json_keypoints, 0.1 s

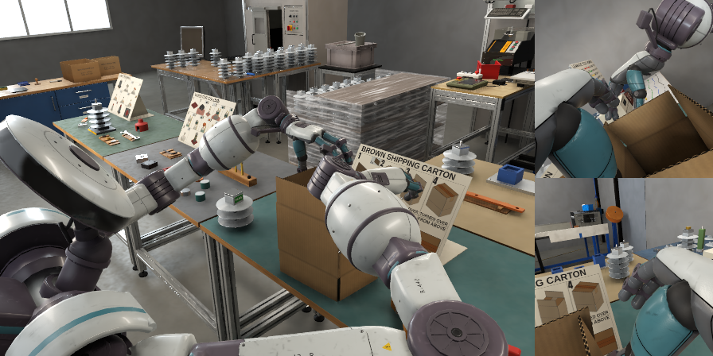R 868 -129 293, 59 32 -74, 69 -67 26, 71, tips 20 15 154, 34 106 154, 9 106 154. L 830 57 321, 5 -52 -85, -6 85 -52, 119, tips 22 26 145, 30 -140 147, 6 -141 148. Base. Camera 26 -706 796, 57 72 -41, 77 -64 -5
{"right": {"points": [796.8, -167.6, 381.9, 836.5, -98.7, 281.2, 899.3, -159.8, 305.1], "thumb": [19.9, 14.7, 153.7], "index": [33.7, 105.9, 154.3], "middle": [9.0, 106.1, 154.4]}, "left": {"points": [824.5, 119.3, 423.1, 826.1, 115.8, 284.5, 834.0, -2.4, 357.3], "thumb": [22.1, 26.3, 144.8], "index": [29.7, -140.0, 147.3], "middle": [5.7, -140.7, 148.2]}, "base": [0.0, 0.0, 0.000]}

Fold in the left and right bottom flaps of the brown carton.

{"right": {"points": [796.3, -153.0, 371.8, 832.3, -80.3, 269.7, 902.6, -148.8, 296.4], "thumb": [23.9, 3.6, 153.1], "index": [33.8, 106.1, 154.8], "middle": [9.0, 106.3, 154.4]}, "left": {"points": [823.9, 110.3, 412.8, 827.5, 102.2, 274.4, 834.3, -13.5, 351.2], "thumb": [21.3, 22.3, 146.8], "middle": [5.8, -140.7, 148.1]}, "base": [0.0, -0.1, 0.000]}
